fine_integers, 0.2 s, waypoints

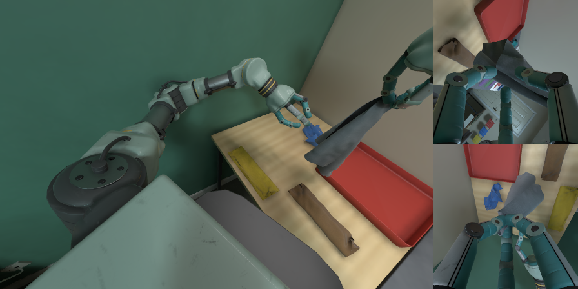R 537 -74 415, 36 -9 -93, -58 76 -30, 0, tips 0 -6 148, 7 2 149, -7 6 149. L 559 64 264, 18 -85 -49, 90 -6 44, 32, tips 0 24 146, 21 -12 146, -21 -12 146. Base. Camera 85 50 590, 49 41 -77, 64 -77 0
53738,-7354,41468,-9464,26446,-2979,0,0,-608,14799,663,195,14856,-673,600,14948,55940,6386,26377,17196,12515,-5014,3186,0,2362,14632,2075,-1188,14622,-2099,-1217,14622,0,0,0

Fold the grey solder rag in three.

53747,-7381,41453,-9443,26462,-2975,637,0,729,14060,-1146,-623,13703,1159,-658,13748,55926,6369,26335,17198,12531,-5016,3221,0,2386,14641,2059,-1163,14608,-2186,-1220,14605,1,2,1
